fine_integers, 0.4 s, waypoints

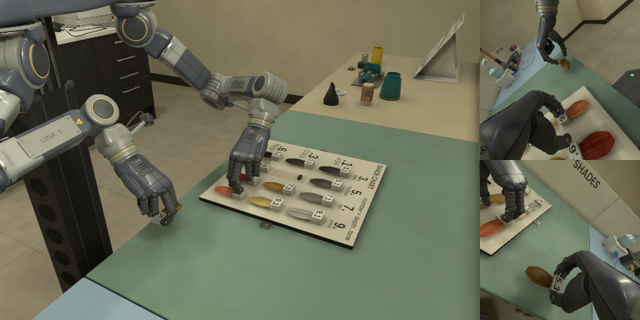R 325 -182 55, 1 0 -100, 97 -23 1, 27, tips 15 24 124, 24 65 126, 7 66 125, -10 40 60, -21 40 54. L 449 14 43, 1 -1 -100, 20 98 -1, 39, tips 15 -19 124, 23 -73 125, 6 -73 124, -10 -41 65, -22 -40 58. Base. Camera 690 -719 524, -28 83 -48, 95 31 -2
32472,-18153,5474,24615,19427,35,2674,1470,2412,12425,2426,6543,12564,682,6628,12529,-976,3999,6029,-2083,3990,5446,44860,1395,4315,3108,31187,-191,3875,1489,-1926,12441,2323,-7310,12508,623,-7292,12447,-984,-4123,6460,-2166,-3957,5836,0,0,0

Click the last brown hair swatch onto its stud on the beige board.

32607,-18191,5438,24639,19437,30,1238,1683,4549,11843,2284,5457,12260,623,5721,12218,-976,4099,5729,-2083,3990,5246,44988,1647,2915,3082,31195,92,4058,1483,-1908,12442,2331,-7465,12581,631,-7456,12565,-980,-4045,6630,-2070,-3962,5917,-18,14,0
